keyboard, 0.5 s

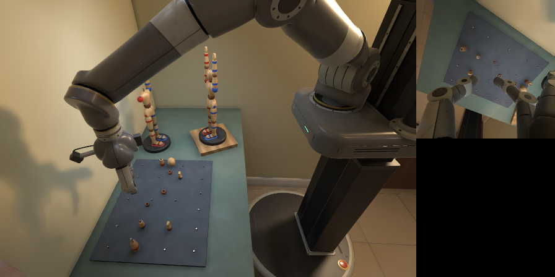R -245 476 402, 1 100 2, -37 -1 93, 34, tips 0 -30 176, 30 125 157, 0 27 178, -30 124 157. Base. Camera 692, -2 63 78, 100 4 0

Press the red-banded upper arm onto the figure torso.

> a7 f87 s91
